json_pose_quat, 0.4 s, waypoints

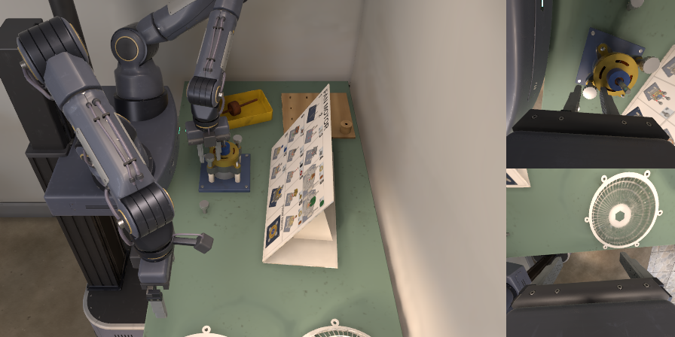R 231 -542 256, 0 0 -100, 0 -100 0, 110. L 277 -58 114, 0 -1 -100, 98 22 0, 35. Base. Camera 402 -1026 1086, 0 69 -73, 100 0 0
{"right": {"position": [0.231, -0.542, 0.256], "rotation": [0.001, -1.000, 0.000, 0.001], "gripper": 0.110}, "left": {"position": [0.277, -0.058, 0.114], "rotation": [0.002, 0.625, 0.781, -0.003], "gripper": 0.035}, "base": [0.000, 0.000, 0.000]}

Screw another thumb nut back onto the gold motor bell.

{"right": {"position": [0.231, -0.541, 0.256], "rotation": [0.000, -1.000, 0.000, 0.001]}, "left": {"position": [0.277, -0.058, 0.118], "rotation": [-0.001, 0.623, 0.783, 0.000]}}
